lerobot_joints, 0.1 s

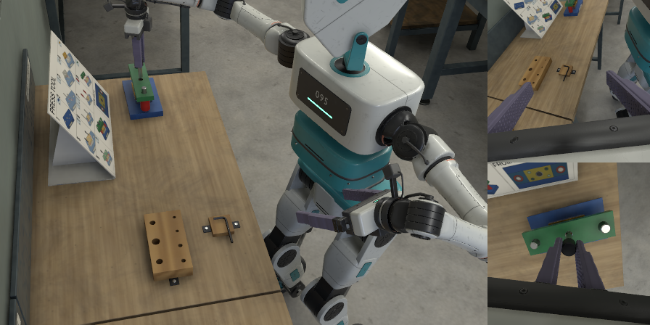R joints 86 88 -70 75 -95 105 26, 353 -643 160, 0 0 -100, -65 -76 0, 23. L joints 32 80 0 105 -42 92 -55, 361 277 320, 9 -82 -57, -100 -5 -7, 128. Torso joints 362. Base. Camera 1033 856 1220, -45 -59 -68, -83 56 6
{"right_j1.pos": 86.3, "right_j2.pos": 88.4, "right_j3.pos": -70.3, "right_j4.pos": 74.6, "right_j5.pos": -94.7, "right_j6.pos": 105.3, "right_j7.pos": 25.9, "right_grip.pos": 18, "left_j1.pos": 32.2, "left_j2.pos": 79.8, "left_j3.pos": 0.4, "left_j4.pos": 105.1, "left_j5.pos": -41.6, "left_j6.pos": 92.4, "left_j7.pos": -54.5, "left_grip.pos": 100, "t1.pos": 361.7, "forward.pos": 0.0, "left.pos": 0.0, "turn_left.pos": 0.0}

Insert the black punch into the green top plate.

{"right_j1.pos": 85.6, "right_j2.pos": 88.6, "right_j3.pos": -70.7, "right_j4.pos": 74.9, "right_j5.pos": -94.3, "right_j6.pos": 104.4, "right_j7.pos": 26.1, "right_grip.pos": 0, "left_j1.pos": 32.1, "left_j2.pos": 79.8, "left_j3.pos": 0.4, "left_j4.pos": 105.1, "left_j5.pos": -41.6, "left_j6.pos": 92.4, "left_j7.pos": -54.6, "left_grip.pos": 100, "t1.pos": 361.7, "forward.pos": -0.2, "left.pos": -0.1, "turn_left.pos": 0.0}
